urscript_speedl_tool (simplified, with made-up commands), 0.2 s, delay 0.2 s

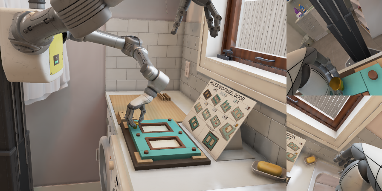R 157 33 841, 0 100 0, 100 0 -5, 104, tips 9 -10 133, 25 112 135, 7 113 135, -11 113 131. L -14 484 1186, 1 100 -1, 91 0 42, 25, tips 15 -32 134, 25 -73 135, 6 -73 135, -12 -68 132. Base. Camera 560, 1 28 96, 100 -5 0

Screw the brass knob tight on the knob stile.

right: speedl(in_tool([0.000, 0.000, 0.000, 0.00, 0.00, 0.00]), a=5)
right: rq_move(0)
right: set_thumb([0.000, 0.000, 0.000])
right: set_index([0.000, 0.000, 0.000])
right: set_middle([0.000, 0.000, 0.000])
right: set_ring([0.000, 0.000, 0.000])
left: speedl(in_tool([-0.006, -0.001, 0.004, -0.02, 0.01, 2.11]), a=5)
left: rq_move(229)
left: set_thumb([0.000, 0.000, 0.000])
left: set_index([0.000, 0.000, 0.000])
left: set_middle([0.000, 0.000, 0.000])
left: set_ring([0.000, 0.000, 0.000])
set_base([0.000, 0.000, 0.00])
